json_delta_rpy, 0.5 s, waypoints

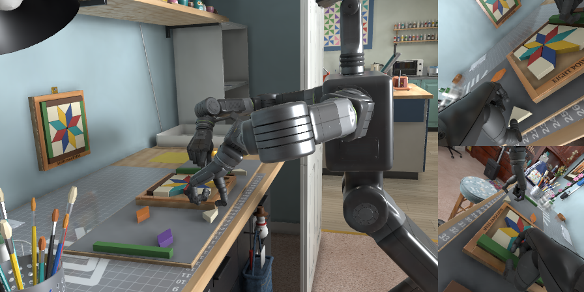R 468 -24 932, -3 0 -100, 0 100 0, 6, tips 18 31 107, 18 61 108, 7 44 63, -10 43 56, -22 41 51. L 376 251 914, 0 0 -100, -100 1 0, 24, tips 17 -20 107, 17 -74 108, 6 -43 74, -10 -40 66, -22 -39 60. Base. Camera 56 1191 1302, 28 -93 -22, -96 -28 -4

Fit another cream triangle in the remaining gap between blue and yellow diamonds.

{"right": {"position": {"x": 0.6, "y": 1.7, "z": -10.6}, "rotation": {"roll": 0.0, "pitch": -1.3, "yaw": -0.7}, "grip": 0.00, "thumb": {"thumb_x": 0.4, "thumb_y": 10.0, "thumb_z": -5.2}, "index": {"index_x": 1.6, "index_y": -9.7, "index_z": -5.1}, "middle": {"middle_x": 0.0, "middle_y": 0.0, "middle_z": -0.1}, "ring": {"ring_x": -0.2, "ring_y": 0.2, "ring_z": -0.3}, "little": {"little_x": 0.3, "little_y": 0.0, "little_z": 0.0}}, "left": {"position": {"x": -0.4, "y": 0.0, "z": -22.3}, "rotation": {"roll": -0.1, "pitch": 0.1, "yaw": -0.5}, "thumb": {"thumb_x": -0.5, "thumb_y": 0.3, "thumb_z": -0.6}, "index": {"index_x": 0.0, "index_y": 0.1, "index_z": 0.0}, "middle": {"middle_x": 0.0, "middle_y": 0.0, "middle_z": 0.1}, "ring": {"ring_x": 0.0, "ring_y": 0.0, "ring_z": 0.1}, "little": {"little_x": 0.4, "little_y": -0.4, "little_z": -0.8}}, "base": {"forward": 0.1, "left": 0.0, "turn_left": 0.0}}
